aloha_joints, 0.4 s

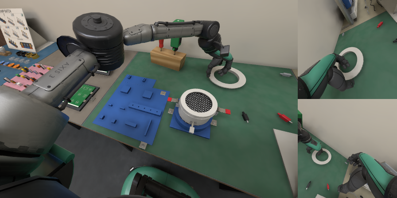R joints 133 65 -83 104 86 -90 38, 538 -276 1101, 0 0 -100, 100 0 0, 82, tips 15 -1 125, 21 95 126, 4 95 125, -12 95 122, -27 92 108. L joints 109 8 -106 56 114 -44 -19, 655 -83 823, -1 0 -100, -50 87 0, 44, tips 15 -17 124, 23 -76 126, 6 -76 125, -10 -41 66, -21 -39 60. Torso joints 150. Base. Head 22 40. Camera 185 31 1179, 53 29 -80, 36 -93 -9
[1.898, 0.135, -1.846, 0.979, 1.992, -0.775, -0.333, 0.45, 0.015, -0.017, 0.124, 0.023, -0.076, 0.126, 0.006, -0.076, 0.125, -0.010, -0.041, 0.066, -0.021, -0.039, 0.060, 2.323, 1.130, -1.451, 1.807, 1.508, -1.570, 0.671, 0.85, 0.015, -0.001, 0.125, 0.021, 0.095, 0.126, 0.004, 0.095, 0.125, -0.012, 0.095, 0.122, -0.027, 0.092, 0.108, 0.150, 0.000, 0.000, 0.000, 0.386, 0.690]

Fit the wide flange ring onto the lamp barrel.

[1.880, 0.125, -1.854, 0.968, 1.972, -0.753, -0.320, 0.45, 0.015, -0.017, 0.124, 0.023, -0.076, 0.126, 0.006, -0.075, 0.125, -0.010, -0.040, 0.065, -0.021, -0.039, 0.060, 2.323, 1.131, -1.451, 1.807, 1.508, -1.570, 0.671, 0.85, 0.015, -0.001, 0.125, 0.021, 0.095, 0.126, 0.004, 0.095, 0.126, -0.012, 0.095, 0.122, -0.028, 0.096, 0.106, 0.150, 0.000, 0.000, 0.000, 0.385, 0.690]
